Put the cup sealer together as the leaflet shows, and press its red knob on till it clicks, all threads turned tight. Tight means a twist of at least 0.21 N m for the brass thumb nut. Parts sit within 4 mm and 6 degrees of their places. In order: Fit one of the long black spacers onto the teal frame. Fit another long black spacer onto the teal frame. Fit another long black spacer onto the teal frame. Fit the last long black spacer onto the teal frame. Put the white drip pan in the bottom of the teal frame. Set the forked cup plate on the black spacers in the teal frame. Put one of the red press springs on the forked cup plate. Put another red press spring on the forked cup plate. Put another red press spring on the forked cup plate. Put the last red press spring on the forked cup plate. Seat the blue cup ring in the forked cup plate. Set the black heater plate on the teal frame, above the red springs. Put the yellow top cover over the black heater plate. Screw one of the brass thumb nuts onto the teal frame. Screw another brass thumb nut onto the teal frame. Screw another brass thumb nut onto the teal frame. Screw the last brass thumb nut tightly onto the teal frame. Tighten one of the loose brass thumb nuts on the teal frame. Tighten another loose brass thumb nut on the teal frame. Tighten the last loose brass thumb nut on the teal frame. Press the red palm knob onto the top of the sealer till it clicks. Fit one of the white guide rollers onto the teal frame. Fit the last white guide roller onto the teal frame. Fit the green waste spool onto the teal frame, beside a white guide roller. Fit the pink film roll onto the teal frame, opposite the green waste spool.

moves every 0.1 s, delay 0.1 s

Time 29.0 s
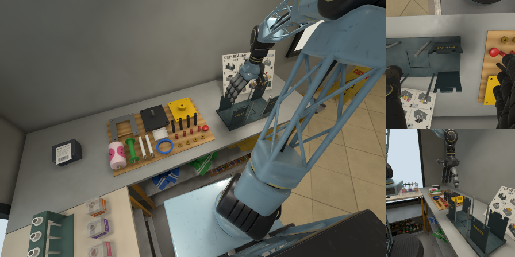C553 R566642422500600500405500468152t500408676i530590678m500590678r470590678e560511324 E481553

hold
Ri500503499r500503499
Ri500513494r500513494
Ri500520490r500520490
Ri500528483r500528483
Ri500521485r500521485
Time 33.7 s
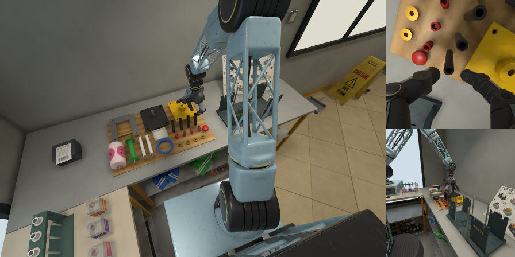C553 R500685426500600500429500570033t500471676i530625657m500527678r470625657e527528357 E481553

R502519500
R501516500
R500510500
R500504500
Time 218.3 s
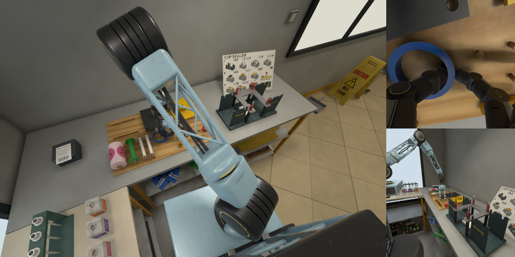C553 R454712401500600500600500508007t500485676i530620661m500515678r470625657e464544343 E481553

Rt500504498i500503497m500493497r500498501
Rt500509496i500499500m500485493r500495505
Rt500514493i500496503m500480490r500493506
Ri500494505r500492506
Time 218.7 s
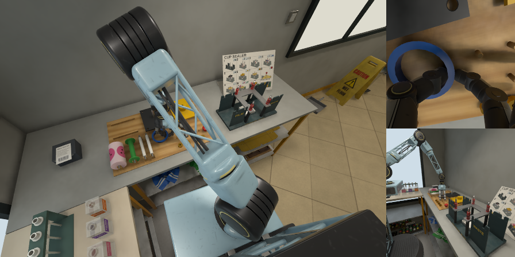C553 R454712401500600500600500508004t500486676i530617664m500513678r470621660e464544343 E481553

Rt500514494i500495503m500480491r500492506
Ri500497502r500492506
Ri500497502r500492505
Ri500493504r500492505
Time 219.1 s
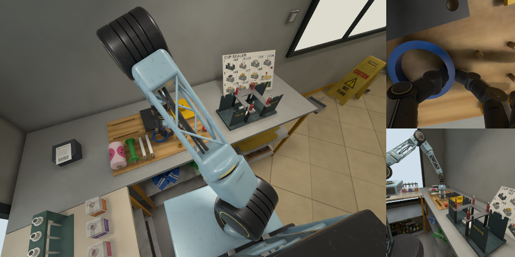C553 R454712401500600500600500508003t500487675i530610669m500513678r470612667e464544343 E481553

R500496500i500495503r500492505
R500490500i500496503r500492505
R501481500i500495502r500492504
R502471500500501500500i500498501r500496502
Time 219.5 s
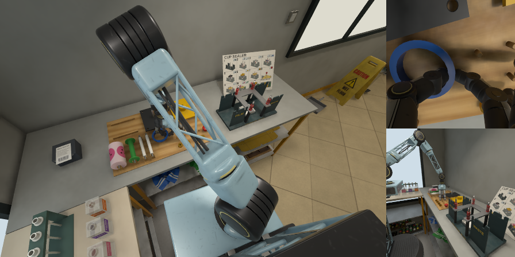C553 R454709401500600500600500508000t500489675i530605672m500510677r470602674e465541341 E481553

R507466502501502500500r500497501
R516469505501504500500i500497501r500497501
R528476508501507500500
R537480512501509501500
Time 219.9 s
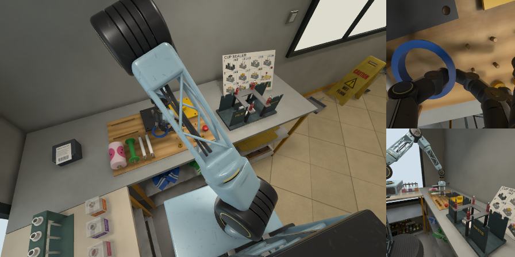C553 R458697403500600501600500503000t500489675i530600674m500510677r470596676e470533335 E481553

R542482512501510501500i500496501r500499501
R543482513501510501500
R544482513501511501500
R544481513502511501500
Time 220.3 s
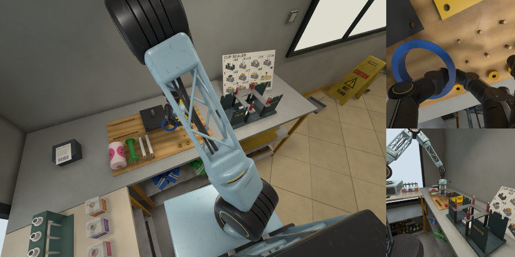C553 R475689407498600503599502489000t500489675i530595676m500510677r470595676e481528336 E481553

R543482513502511501500
R543482513502510500500
R543482513501510500500
R544481513501511501500
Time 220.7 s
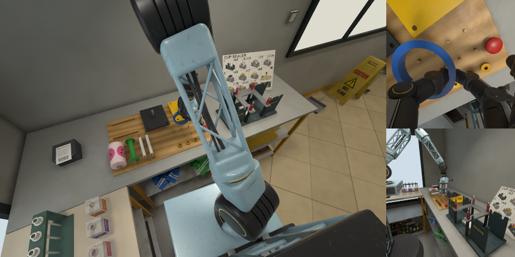C553 R493682413497600506597504474000t500489675i530595676m500510677r470595677e489523336 E481553

R544482513501511501500
R543482513502511501500
R543482513502510501500
R543482512501510502500
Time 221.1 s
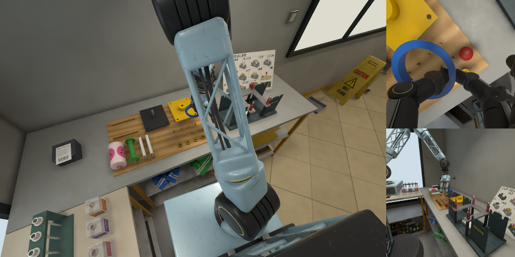C553 R511674418496600508591507459000t500489675i530595676m500510677r470595677e498520336 E481553

R544482513501510502500
R543482513501511501500
R543482512501511501500
R543482513501511501500
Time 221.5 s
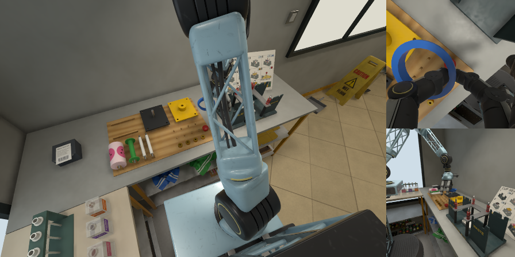C553 R529667424495599510584509446000t500489675i530595676m500510677r470595677e505519338 E481553

R544482513502510502500
R543482513502510502500
R543482512501511502500
R543482513501511502500
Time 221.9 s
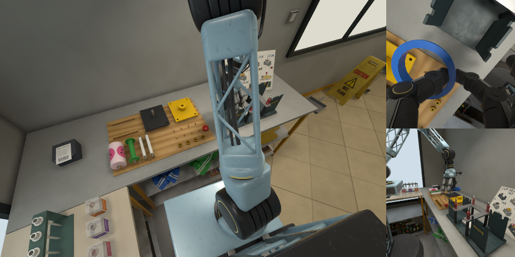C553 R547659429494599513575513435000t500489675i530595676m500510677r470595677e512518340 E481553

R544482513501511502500
R544482513501510502500
R543482513501510502500
R543482513502510502500
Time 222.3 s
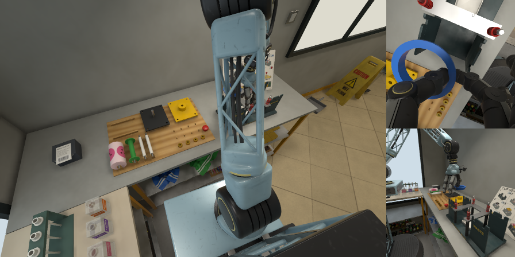C553 R565652434493599515564516424000t500489675i530595676m500510677r470595677e518520344 E481553

R543483513502511502500
R544485513501511502500
R543493513501510502500
R542503512501510503500
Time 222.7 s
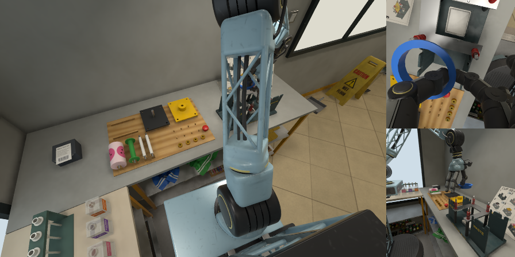C553 R583645440492598517551519416000t500489675i530595676m500510677r470595677e525523350 E481553

R537518510501509502500
R529532509501507502500
R518544506501505501500
R510549502
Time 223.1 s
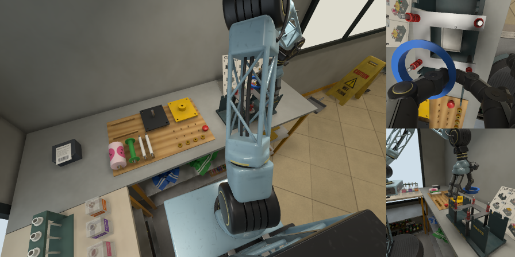C553 R597654444491598519540521411000t500489675i530595676m500510677r470595677e533531361 E481553

R504546500
R501538499
R499527499e502512512
R499518499
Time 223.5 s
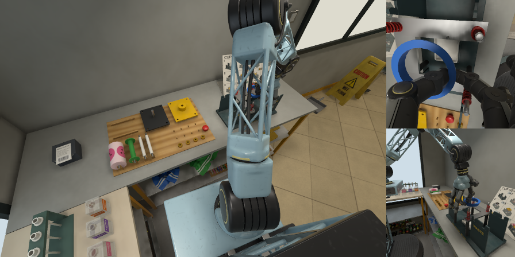C553 R599672444491598519539521410000t500489675i530595676m500510677r470595677e535538368 E481553

R499509500
R500504500
hold
hold
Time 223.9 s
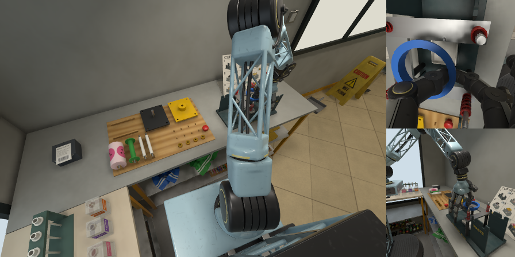C553 R599676444491598520539522410000t500489675i530595676m500510677r470595677e535539370 E481553

hold
R499501500499500500500
R499503501498500499500
R498506502497500499500
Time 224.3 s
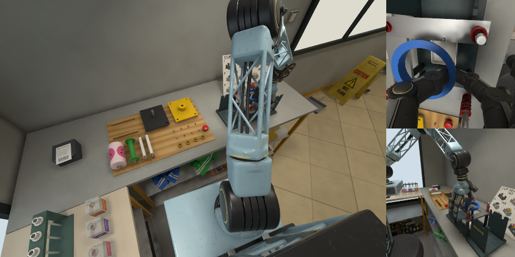C553 R598676444492598518539520410000t500489675i530595676m500510677r470595677e535540370 E481553

R498507502496500498500
R498506501
R498504501498500499500
hold
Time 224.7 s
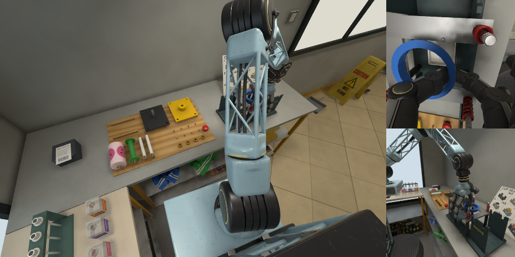C553 R598679445494599514539516409000t500489675i530595676m500510677r470595677e533542373 E481553

hold
hold
R500500500
R500502500
R500503500499500500500
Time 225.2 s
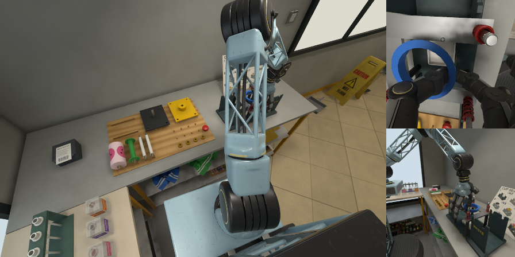C553 R598679445494599514539515409000t500489675i530595676m500510677r470595677e532543373 E481553

R500503500
R500503500
R500504500
R500504500
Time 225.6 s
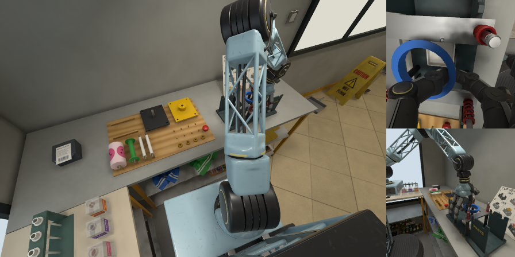C553 R598680445494599513539514409000t500489675i530595676m500510677r470595677e533544374 E481553

R500503500
R500503499
R500503499
R500504500
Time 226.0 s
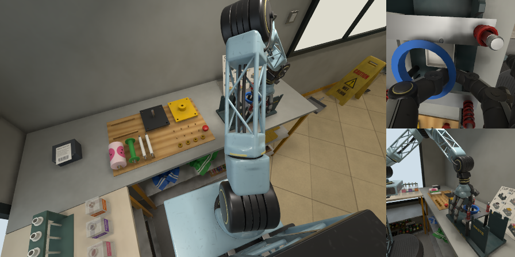C553 R598682445494599513539514409000t500489675i530595676m500510677r470595677e533545375 E481553

R500504500t500510496i500499501r500500499
R500505500
R500505500
R500505500
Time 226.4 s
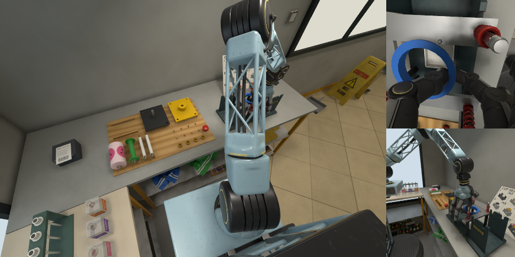C553 R598684445494599513539514409000t500489675i530594676m500510677r470594676e533546376 E481553

R500505500
R499505500
R499504500
R500499500
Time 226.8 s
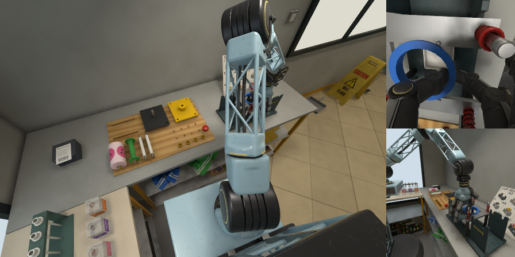C553 R598686445494599513539515409000t500489675i530594676m500510677r470595676e534546376 E481553

hold
hold
hold
hold
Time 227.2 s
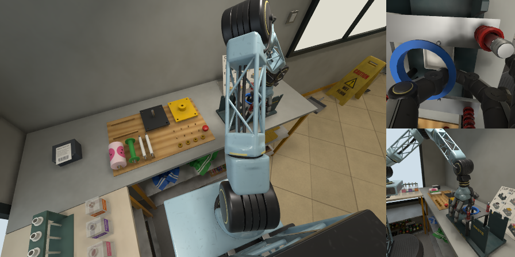C553 R598685445494599513539515409000t500489675i530594676m500510677r470595676e534546376 E481553

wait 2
R499500500
R499500501
hold
R499500501
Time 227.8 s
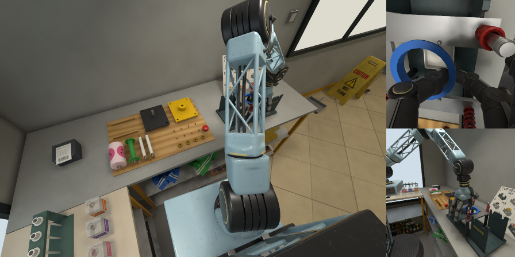C553 R598685445494599513539514409000t500489675i530594676m500510677r470595676e533546376 E481553

R499500501
R499500502
hold
hold
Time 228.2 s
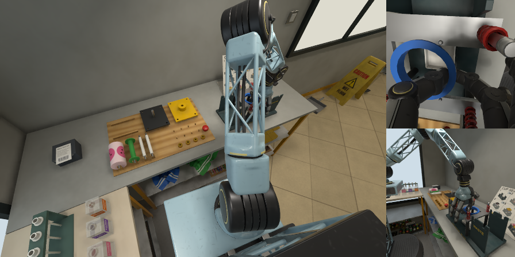C553 R597685446494599513539514409000t500488675i530594676m500512678r470595676e533547376 E481553

Rt500509496m500484492
Rt500504499m500492497
Rt500499500m500500501
R500500500m500501500
Rt500499500
Rt500499500m500500499
Rt500497500i500502499m500501500r500502499
Rt500493500i500507497m500505500r500507497
Rt500490500i500517491m500511500r500518490
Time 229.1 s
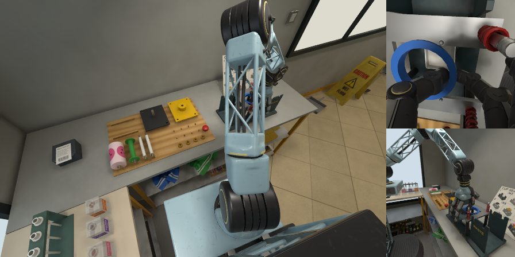C553 R597685446494599513539515409006t500485675i530596676m500514678r470597675e533547376 E481553

Rt500489500i500517490m500511500r500520488
Rt500492501i500516489m500507501r500519487
Rt500495501i500515489
Rr500508494
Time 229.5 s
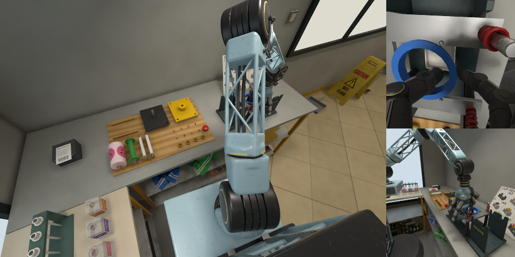C553 R597685446494599513539514409026t500475676i530617663m500525678r470619661e533547376 E481553

Ri500507494r500505496
Rt500499500
hold
hold
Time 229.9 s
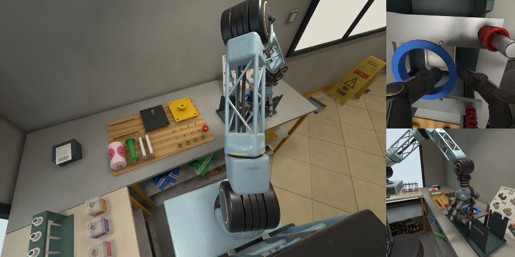C553 R597685446494599513539514409028t500474676i530624657m500525678r470624657e533547376 E481553

R500497500
R500493500
R500487500
R500483500
R500484500
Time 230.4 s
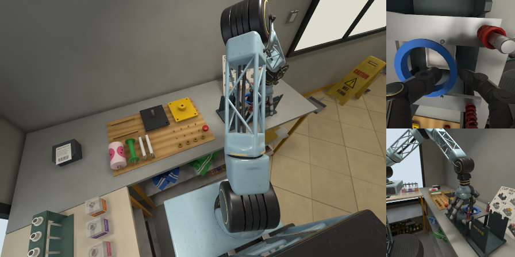C553 R597682446494599513539515409028t500474676i530624657m500525678r470624657e532544374 E481553

R500489500
R500495500
hold
hold
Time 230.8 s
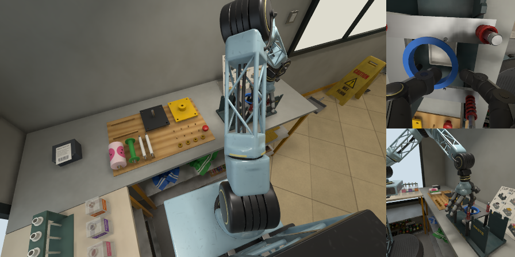C553 R597678446494599513539514409028t500474676i530624657m500525678r470624657e532543373 E481553

R500493500
R500485500500500499500
R498471500500499499500
R495460500500498499500
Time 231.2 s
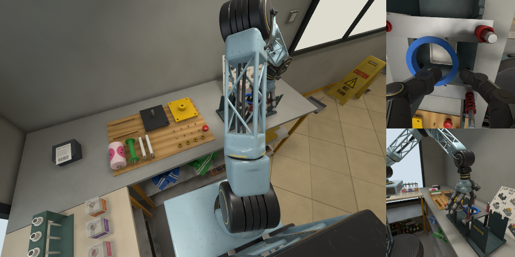C553 R597672446494599513540514409028t500474676i530624657m500525678r470624657e531540371 E481553

R487456499500493499500
R478461499500488499500t500499500m500501500
R466474499500483498500
R459487499500479497500
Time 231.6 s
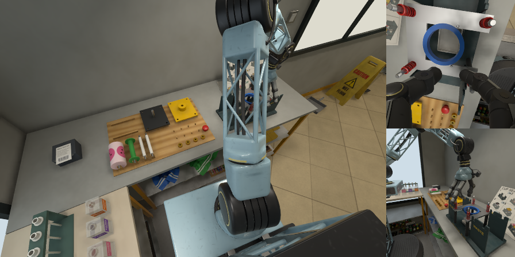C553 R589656445495599513553514417029t500473676i530624657m500525679r470624657e526531361 E481553

R454498498500476497500t500499500
R453504498500475497500
R452507498500475497500
R452507499500475497500
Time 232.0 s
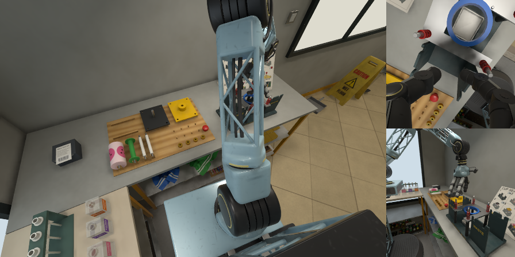C553 R569657445495599512579511440030t500472676i530624657m500526679r470624657e519527355 E481553

R452507498499475497500
R452507498499475497500
R453507498500475497500
R452507498500475498500
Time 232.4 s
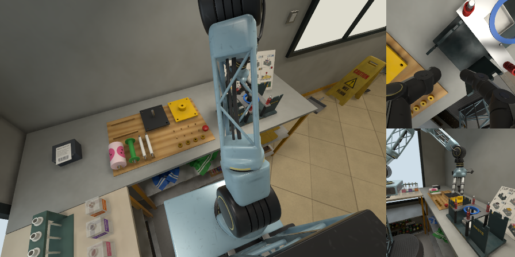C553 R550660444497599510596506472030t500472676i530624657m500526679r470624657e514525351 E481553

R453507498500475498500
R453507498500475498500
R452507498499475498500
R452507498499475498500e485502497
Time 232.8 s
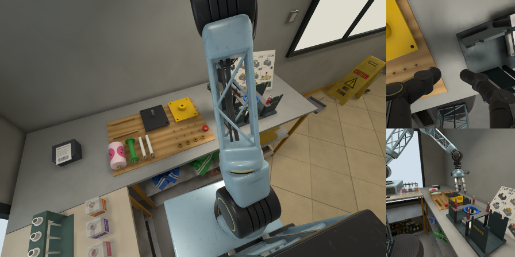C553 R530663443497600508600502508030t500472676i530624657m500526679r470624657e509524349 E481553

R453508498500475498500e485502498
R453508498500475498500e486502498
R453507498500475498500
R453507498499475498500
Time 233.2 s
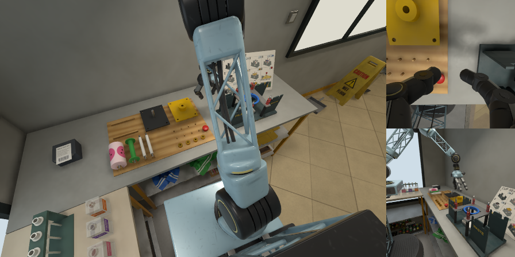C553 R511666442498600507590499543030t500472676i530624657m500526679r470624657e503526348 E481553

R452507498499475499500
R453507498499475499500
R453508498499475499500
R452507498500475499500
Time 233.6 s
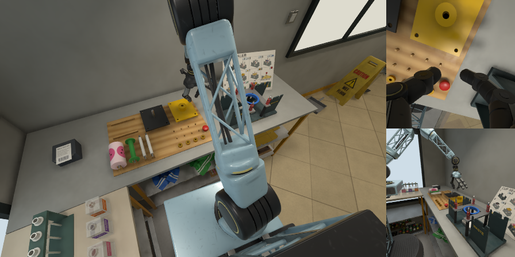C553 R491669441498600505569498573030t500472676i530624657m500526679r470624657e498528349 E481553

R453507498500475499500
R453507498499476499500
R453508498499476499500
R452507498499475499500
